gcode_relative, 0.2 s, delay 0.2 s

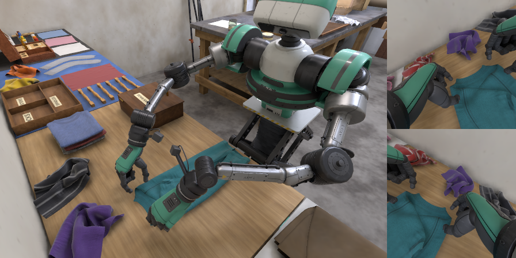R 674 -90 41, -5 25 -97, 100 4 -4, 29, tips 15 16 124, 15 76 125, 6 43 74, -10 40 66, -22 40 60. L 673 56 43, -4 -26 -96, -100 6 3, 27, tips 15 -17 124, 15 -75 125, 6 -43 75, -10 -40 66, -21 -39 60. Base. Camera 827 369 641, -51 -59 -63, -75 66 0

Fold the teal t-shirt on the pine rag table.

T1 G91 G1 X-0.4 Y0.7 Z-9.4 A0.0 B0.0 C0.0 S20.7
T1 M100 (thumb) 0.6 2.2 0.2
T1 M100 (index) 0.5 0.2 0.1
T1 M100 (middle) -0.7 -0.1 -0.2
T1 M100 (ring) 0.1 0.7 0.1
T1 M100 (little) -0.5 0.0 0.0
T2 G91 G1 X0.2 Y-0.3 Z-10.0 A0.0 B0.0 C0.0 S21.0
T2 M100 (thumb) -0.4 -0.1 0.5
T2 M100 (index) -0.3 -0.7 0.5
T2 M100 (middle) 0.0 0.0 0.6
T2 M100 (ring) 0.0 0.1 -0.3
T2 M100 (little) -0.9 0.0 0.5
